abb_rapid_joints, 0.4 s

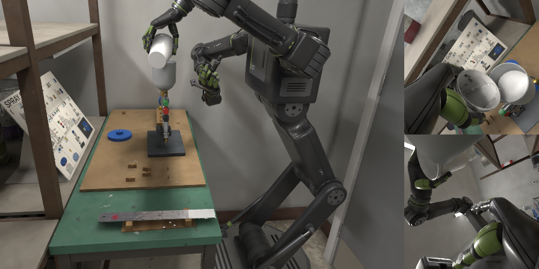R joints 64 54 -124 131 54 71 131, 246 -76 346, -21 31 93, 63 77 -12, 96, tips 15 -12 123, 23 105 124, 6 107 125, -10 40 66, -21 39 59. L joints 118 9 -87 100 81 -91 75, 427 -62 385, 3 13 -99, -97 25 1, 67, tips 15 -9 124, 20 -92 126, 4 -91 125, -12 -90 122, -27 -86 109. Torso joints 455. Base. Camera 477 998 534, -17 -90 -40, -98 17 4
T_ROB_R: MoveAbsJ [63.8,53.6,-123.6,130.5,54.3,70.5,131.0], vmax, fine, tool0;
T_ROB_R: g_MoveTo 96.0;
T_ROB_R: Set_thumb [15.3,-11.9,123.1];
T_ROB_R: Set_index [23.4,105.5,124.4];
T_ROB_R: Set_middle [6.0,106.7,125.4];
T_ROB_R: Set_ring [-9.7,40.0,66.1];
T_ROB_R: Set_little [-21.0,39.2,59.4];
T_ROB_L: MoveAbsJ [117.8,8.7,-86.8,100.3,81.0,-90.9,74.8], vmax, fine, tool0;
T_ROB_L: g_MoveTo 67.0;
T_ROB_L: Set_thumb [15.3,-9.2,124.5];
T_ROB_L: Set_index [20.5,-91.6,125.7];
T_ROB_L: Set_middle [3.6,-90.7,124.9];
T_ROB_L: Set_ring [-12.5,-89.6,121.7];
T_ROB_L: Set_little [-27.3,-86.1,109.4];
Set_torso [455.4];
Set_base [0.0,0.0,0.0];

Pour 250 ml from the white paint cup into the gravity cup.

T_ROB_R: Set_thumb [15.3,-12.0,123.5];
T_ROB_R: Set_index [23.6,104.7,124.3];
T_ROB_R: Set_middle [5.2,107.4,125.3];
T_ROB_R: Set_ring [-9.8,40.1,66.2];
T_ROB_R: Set_little [-21.6,39.1,59.5];
T_ROB_L: g_MoveTo 52.4;
T_ROB_L: Set_thumb [16.8,-43.5,117.3];
T_ROB_L: Set_index [20.0,-76.4,126.2];
T_ROB_L: Set_middle [4.1,-76.9,123.8];
T_ROB_L: Set_ring [-12.2,-86.7,121.8];
Set_base [0.1,0.1,0.0];
